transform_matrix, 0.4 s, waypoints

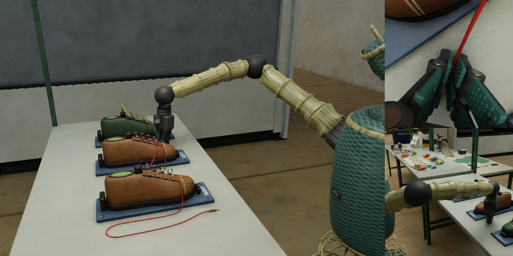R 818 -383 840, 7 9 -99, 80 -60 0, 6. Camera 767 969 1426, -6 -94 -35, -100 7 -1
matrix: 0.599 0.798 0.065 0.818 0.793 -0.603 0.088 -0.383 0.110 -0.001 -0.994 0.840; gripper: 0.006

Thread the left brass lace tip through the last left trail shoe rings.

matrix: 0.731 0.677 0.085 0.830 0.671 -0.736 0.092 -0.382 0.125 -0.010 -0.992 0.868; gripper: 0.000
